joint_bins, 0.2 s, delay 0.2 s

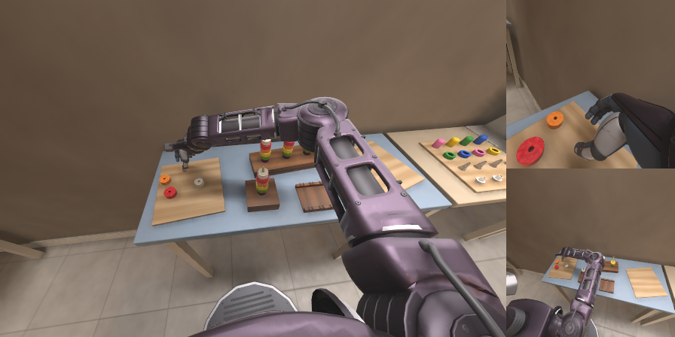R joints 93 13 -103 87 66 -43 76, 543 135 943, -13 35 -93, 94 33 -1, 38, tips 13 14 105, 20 65 106, 5 64 105, -8 34 55, -18 33 50. Torso joints 638. Base. Camera 128 -18 1356, 64 -13 -76, -20 -98 0

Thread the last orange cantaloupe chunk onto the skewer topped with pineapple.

122 115 127 113 125 130 128 122 128 128 128 128 128 128 128 128 128 128 128 128 128 128 128 130 128 128 128
